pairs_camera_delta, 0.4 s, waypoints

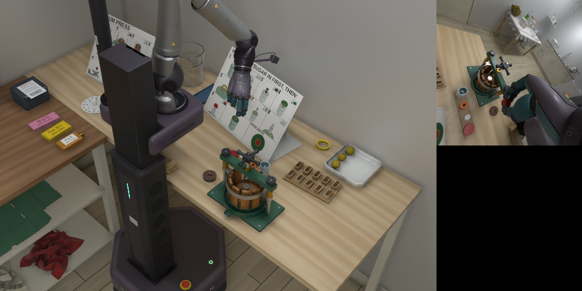R 78 -120 1745, -10 74 67, -9 66 -74, 13, tips 15 32 124, 24 59 126, 7 60 125, -10 43 56, -22 42 51. Base. Camera 1391, 1 -73 -68

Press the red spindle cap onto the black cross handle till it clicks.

position x=+15 y=+73 z=-94 rotation rx=-1.1 ry=+14.2 rz=+13.4 grip=-13 thumb thumb_x=+3 thumb_y=+23 thumb_z=-8 index index_x=-2 index_y=-12 index_z=-4 middle middle_x=-1 middle_y=-11 middle_z=-5 ring ring_x=+0 ring_y=+0 ring_z=+0 little little_x=+1 little_y=-1 little_z=+1 | base forward=+0 left=+0 turn_left=+0.0
